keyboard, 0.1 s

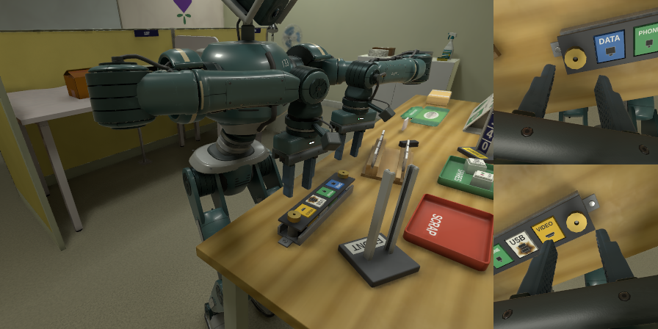R 107 304 502, 0 100 -1, -81 0 -58, 44. L 274 317 698, -2 100 1, -91 -1 -40, 44. Base. Camera 1266, 0 45 89, 100 0 0

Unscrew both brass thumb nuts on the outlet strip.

R> f5 e11 L> f6 s1 e11
